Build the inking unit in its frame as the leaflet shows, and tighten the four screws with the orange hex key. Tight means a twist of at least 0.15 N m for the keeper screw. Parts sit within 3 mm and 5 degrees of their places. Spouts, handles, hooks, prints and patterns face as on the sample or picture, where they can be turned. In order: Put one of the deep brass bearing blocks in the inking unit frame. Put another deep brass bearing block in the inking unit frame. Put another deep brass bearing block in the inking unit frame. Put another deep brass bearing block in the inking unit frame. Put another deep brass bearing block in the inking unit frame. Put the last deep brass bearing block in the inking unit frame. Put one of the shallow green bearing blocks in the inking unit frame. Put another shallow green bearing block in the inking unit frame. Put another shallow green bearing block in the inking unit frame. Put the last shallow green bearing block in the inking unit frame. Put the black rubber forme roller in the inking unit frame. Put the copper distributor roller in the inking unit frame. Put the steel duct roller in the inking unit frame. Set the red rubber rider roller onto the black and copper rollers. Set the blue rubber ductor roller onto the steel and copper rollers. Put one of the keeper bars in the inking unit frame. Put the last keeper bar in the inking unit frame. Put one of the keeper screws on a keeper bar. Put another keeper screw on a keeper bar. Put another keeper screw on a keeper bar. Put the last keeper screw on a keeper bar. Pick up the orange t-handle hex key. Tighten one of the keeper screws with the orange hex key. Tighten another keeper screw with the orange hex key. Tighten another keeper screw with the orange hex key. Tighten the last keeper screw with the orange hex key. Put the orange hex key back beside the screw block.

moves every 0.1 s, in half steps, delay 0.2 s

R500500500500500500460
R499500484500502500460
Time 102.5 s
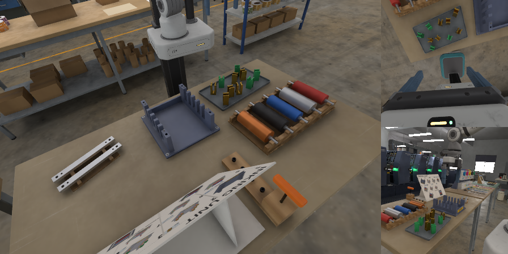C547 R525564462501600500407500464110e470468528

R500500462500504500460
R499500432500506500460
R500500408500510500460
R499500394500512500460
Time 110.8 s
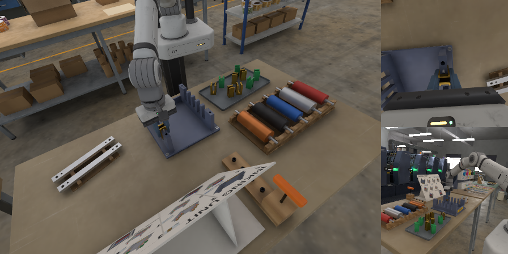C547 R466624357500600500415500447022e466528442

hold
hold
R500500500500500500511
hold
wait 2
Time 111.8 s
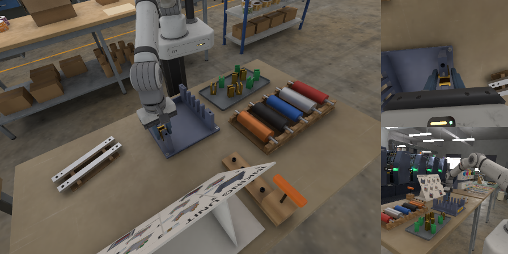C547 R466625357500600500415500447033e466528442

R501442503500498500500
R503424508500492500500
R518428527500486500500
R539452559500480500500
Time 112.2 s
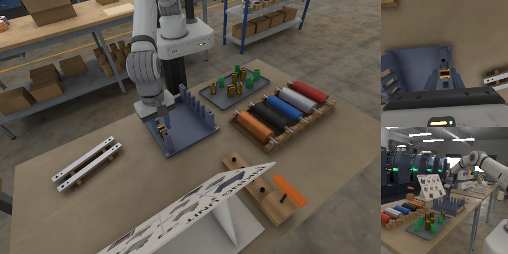C547 R466614357500600500417500444033e466523445

R555476580500474500500
R561490590501472498500
R562498593503474499500
R562500593502474501500
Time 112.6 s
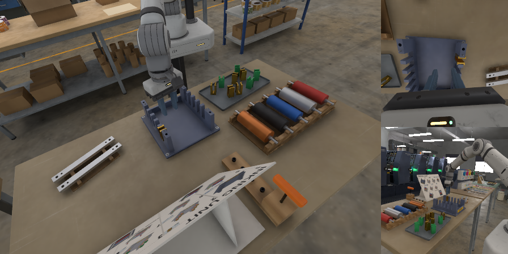C547 R477607373500600499428500430033e471506456

R563500591500474500500
R561500590501474498500
R561500590501472498500
R561500590502472501500
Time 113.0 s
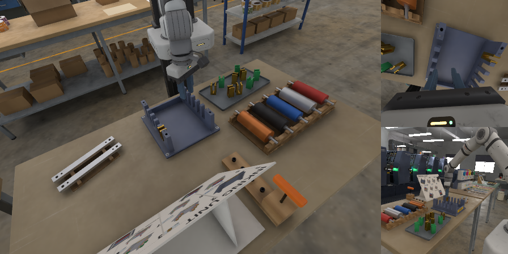C547 R491607393500600500443500418033e477494468

R562500593502474501500
R563500591500474500500
R560506588501474498500
R556520583501474498500
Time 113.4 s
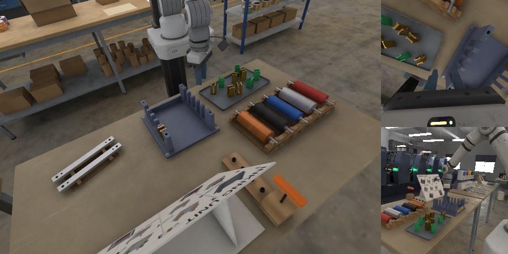C547 R505607413499600499461499408033e483486479

R542540562503476499500
R523558534502480501500
R507556513500484500500
R503536504501490498500
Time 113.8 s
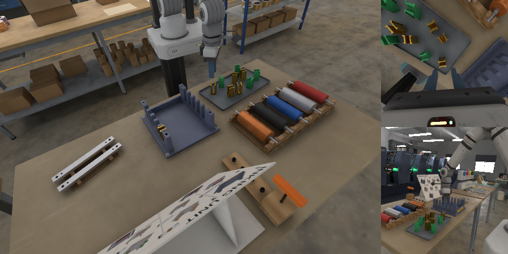C547 R514615426499600500479500402033e489486482

R502516501
R500508500500498500500
hold
hold
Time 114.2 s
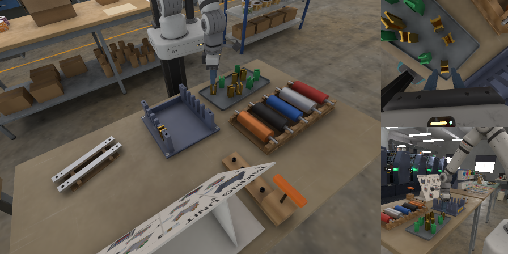C547 R514621427500600500483500401033e490488479

hold
R498516499
R499534497
R501546498
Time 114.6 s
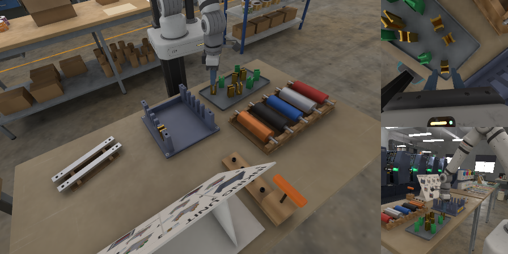C547 R514622427500600500484500401033e491489478

R500548500
R499538502
R500526500
R500514500
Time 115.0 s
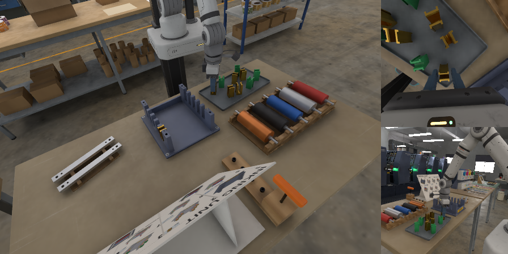C547 R514632427500600500484500401033e493494472

hold
hold
R500498500500500500467
hold
R500500500
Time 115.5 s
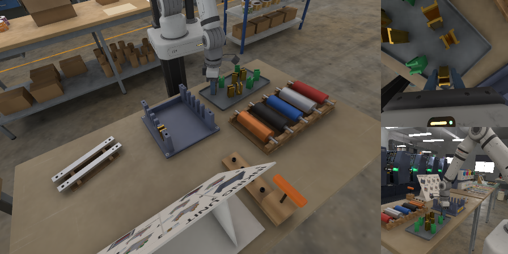C547 R514634427500600500484500401033e494495471

hold
hold
hold
R500496500
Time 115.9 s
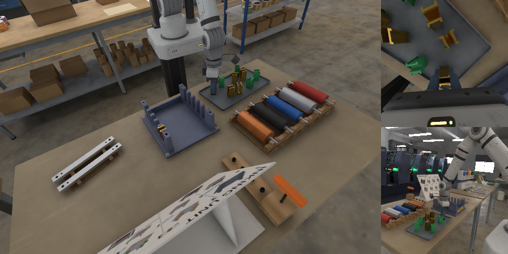C547 R514634427500600500484500401022e494495471

R499478502
R500458500
R500438500
R498426499500502500500
R492414494500512500500
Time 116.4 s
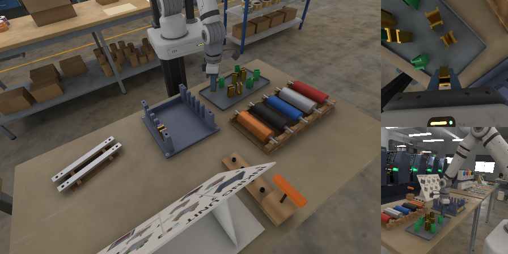C547 R514625427500600500484500401022e491491476

R483408485500522500500
R466416466500526500500
R448432448500528500500
R435458435500530500500
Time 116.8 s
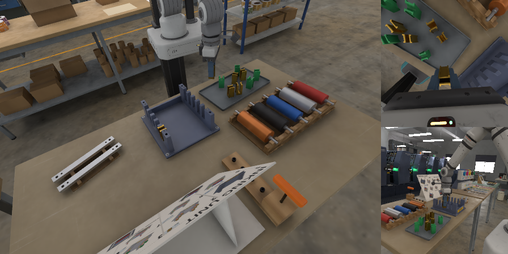C547 R510607423500600500470500404022e485483485

R427478428500530500500
R424492425500528500500
R425498423499528502500
R424500425499528502500
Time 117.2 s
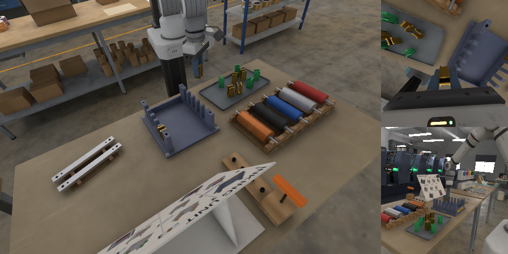C547 R495600408501600500450501413022e478485480

R424500425499528502500
R422498424499528502500
R424500425500528500500
R424500425498528499500
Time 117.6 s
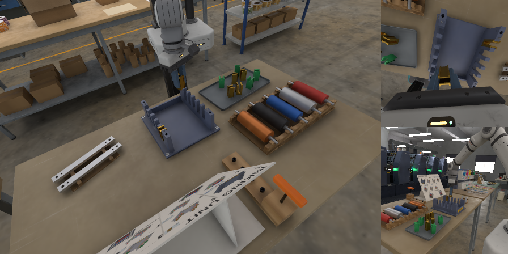C547 R478601391500600501433500426022e471492469

R426502426497528501500
R438504437499524502500
R451506450500520500500
R468506470500512500500
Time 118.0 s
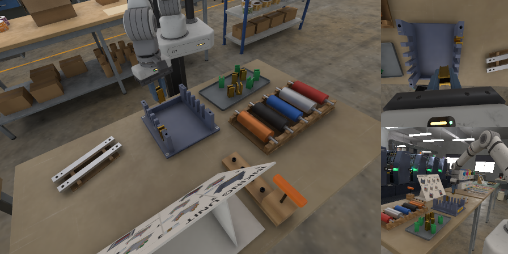C547 R462601375500600500419500441022e464502459

R483506485499506502500
R494504495
R498504499500502500500
hold
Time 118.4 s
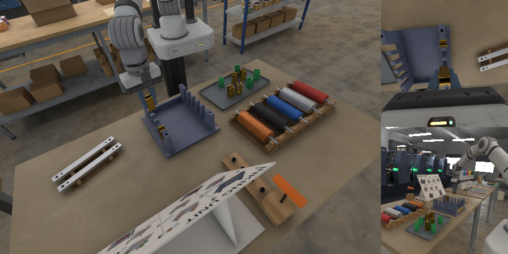C547 R457603371500600500416500446022e461506456

hold
hold
hold
hold
R500516500
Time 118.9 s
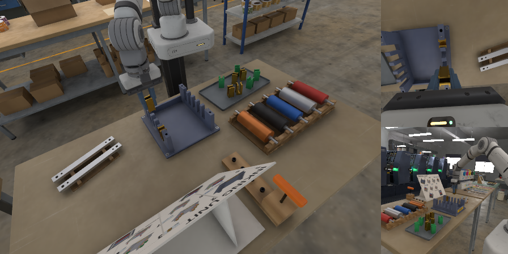C547 R457603371500600500415500447022e461506456

R501532498
R501534498
R500526500
R501520503
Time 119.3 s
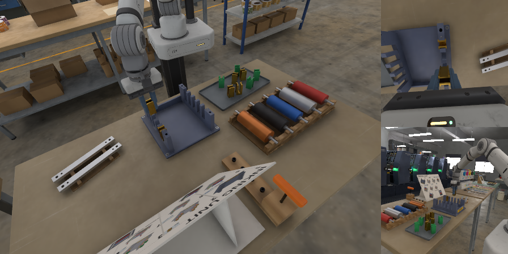C547 R457608370500600500415500447022e461508454

R500516500
R500518500
R500520500
R500534500
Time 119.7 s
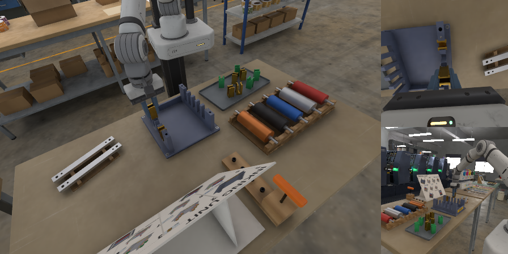C547 R457613370500600500415500447022e461510453

R500542500
R500540500
R500532500
R500524500
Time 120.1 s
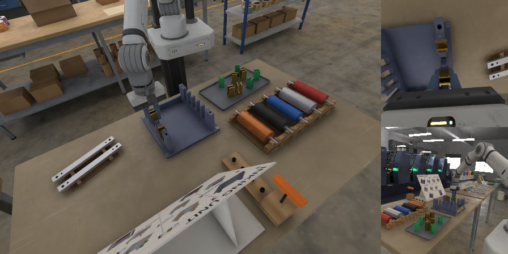C547 R457621370500600500415500447022e461514450

R500516500
R500508500
hold
hold
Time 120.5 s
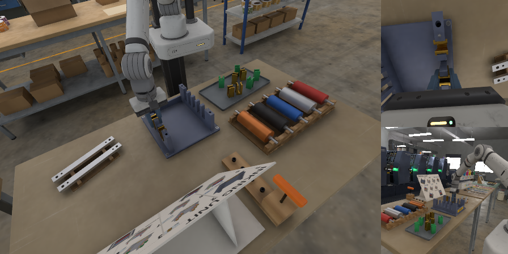C547 R457625370500600500415500447022e461516449

R500502500500500500511
hold
hold
hold
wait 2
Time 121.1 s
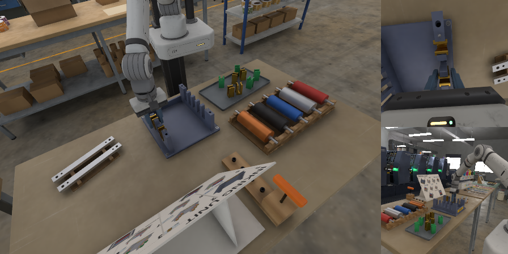C547 R457625370500600500415500447033e461516449

R500488500
R500468500
R502446501500498500500
R503430504500494500500
R519432515500486500500
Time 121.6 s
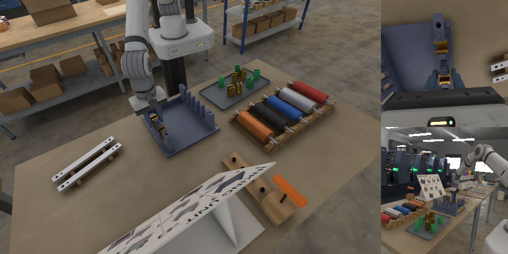C547 R457621370500600500415500447033e461513451

R549448532500478500500
R573468547500472500500
R583486552500470500500
R586498556500472500500
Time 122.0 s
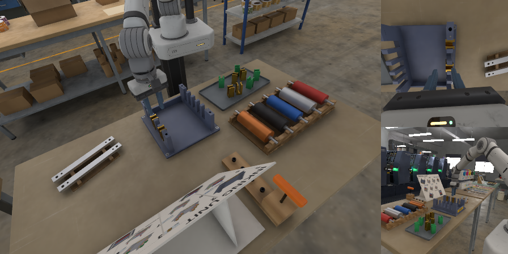C547 R465608375500600500423500437033e466503458

R588500557500472500500
R588500557501472498500
R588500557501472498500
R588500557500470500500
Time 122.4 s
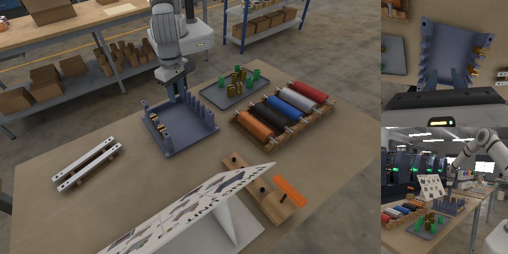C547 R484607387500600500439499421033e475496466

R588498557500470500500
R588500557503472499500
R587500554501472498500
R587500554500472500500
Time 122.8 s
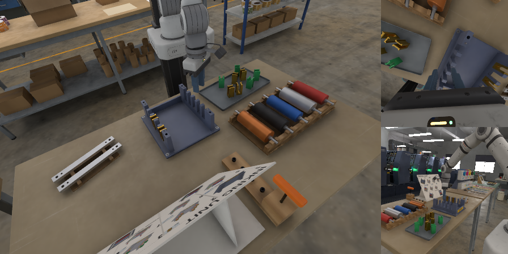C547 R503607400500600499457499410033e484492472

R588498557500472500500
R588500557501472498500
R586500556501472498500
R582510551500472500500
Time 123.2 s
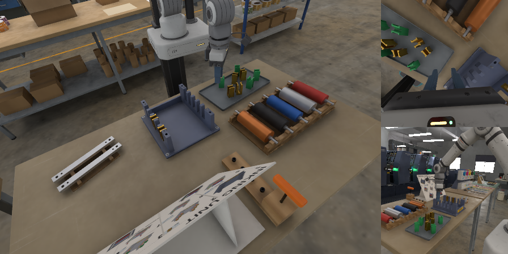C547 R523607412500600499478499403033e493490479

R573530547500472500500
R552548534501474498500
R527556516501480498500
R508548506500486500500
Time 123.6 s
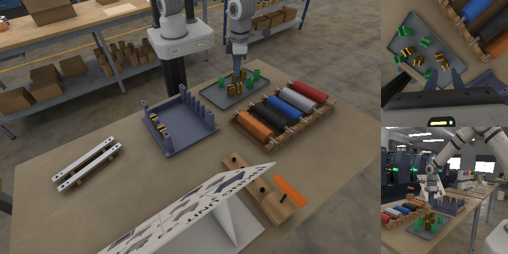C547 R540611422500600499499499400033e502492481

R501530503500492500500
R500514500501496498500
R500506500
R500502500500498500500
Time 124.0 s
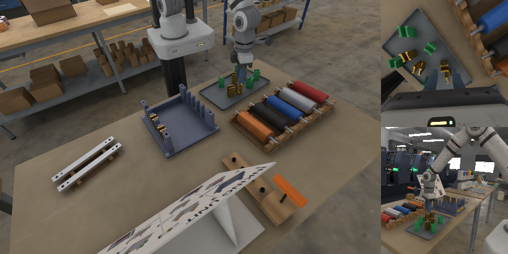C547 R542620424500600500508500400033e504495478

R500500500
hold
hold
R500516500
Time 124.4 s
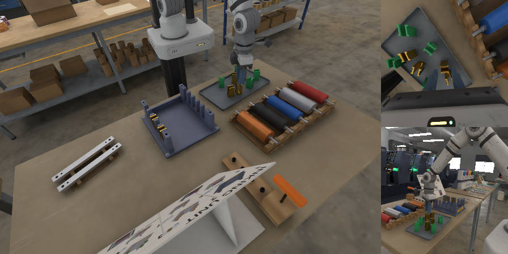C547 R542621424500600500510500400033e504495478

R500534500
R501546498
R500548500
R500538500
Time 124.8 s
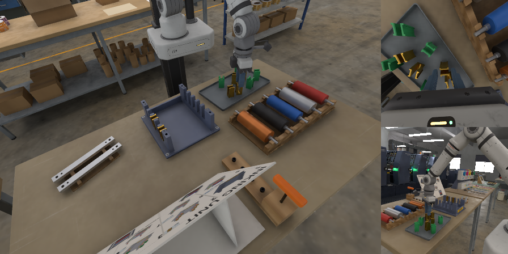C547 R542627424500600500510500400033e506499475

R500526500
R500514500
hold
hold
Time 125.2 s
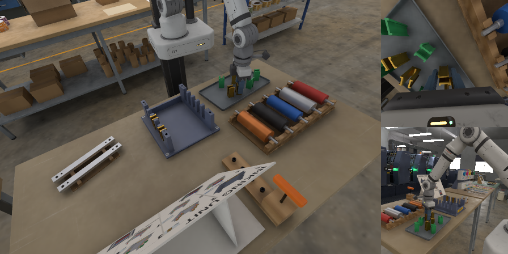C547 R542634424500600500510500400033e508502472

R499498502500500500467
hold
R500500500
hold
hold
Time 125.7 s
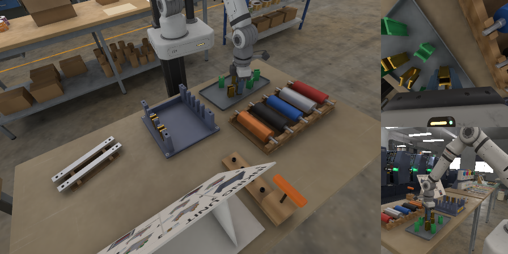C547 R542634424500600500510500400022e508502472

hold
R500496500
R500478500
R500456500
R499436502
R498424499500502500500
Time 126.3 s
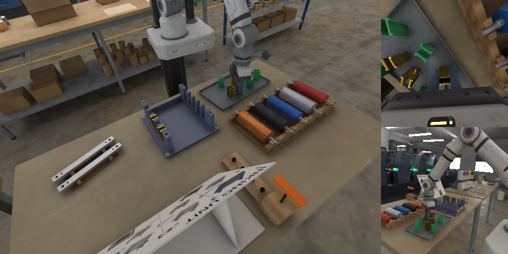C547 R542631424500600500510500400022e507500474

R496410498500512500500
R490402497500522500500
R468410488500528500500
R444430478500530500500
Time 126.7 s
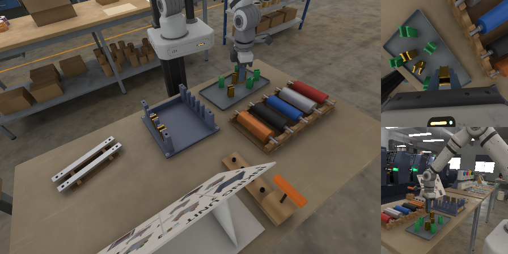C547 R541613423500600500503500400022e501490482

R423462467500530500500
R408488461502530501500
R400500457502530501500
R399500457499530502500
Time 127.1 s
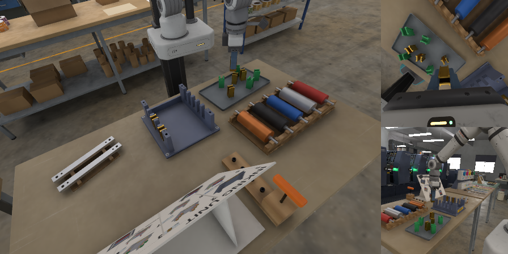C547 R528601418501600500481500402022e491486483

R398498458499530502500
R399498459499530502500
R400500457500528500500
R400500457500528500500
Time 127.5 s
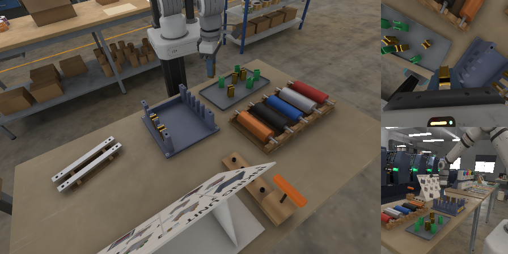C547 R505601409500600500459500409022e481486479

R400498457499530502500
R400498457499530502500
R400500457500530500500
R399500459500530500500
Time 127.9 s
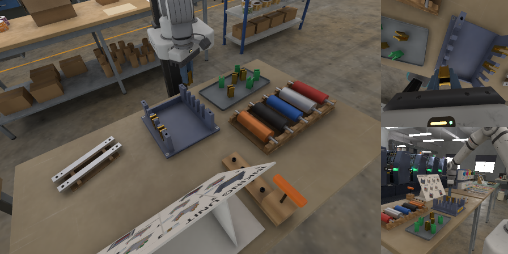C547 R483601399500600500440500420022e472488474

R400498457499528502500
R402498458499528502500
R415502465499526502500
R433506472500520500500
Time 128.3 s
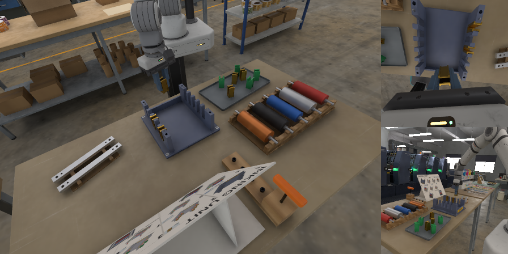C547 R461601390500600500424500435022e462493468

R461508484500512500500
R481508493499506502500
R495506497499504502500
R500504500
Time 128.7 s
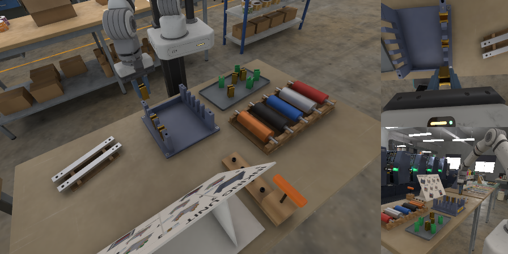C547 R449602385500600500416500446022e457496465

R500502500
hold
hold
R500516500
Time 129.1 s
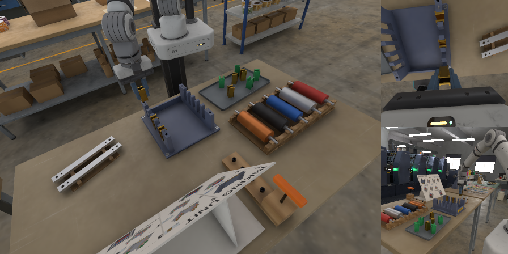C547 R448603384500600500415500447022e457497464

R501532498
R501534498
R500526500
R501520503
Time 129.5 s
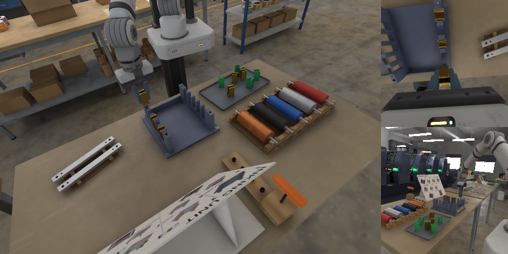C547 R449609384500600500415500447022e457499462

R500516500
R501516498
R500520500
R501536498
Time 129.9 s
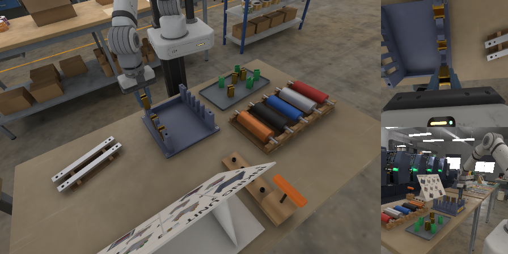C547 R449612384500600500415500447022e457501461

R501544498
R501540498
R501534498
R501526498
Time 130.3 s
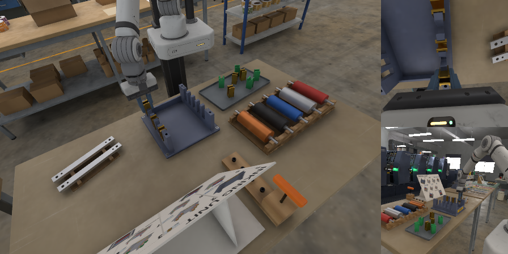C547 R449621384500600500415500447022e457505457

R501516498
R501508498
hold
hold
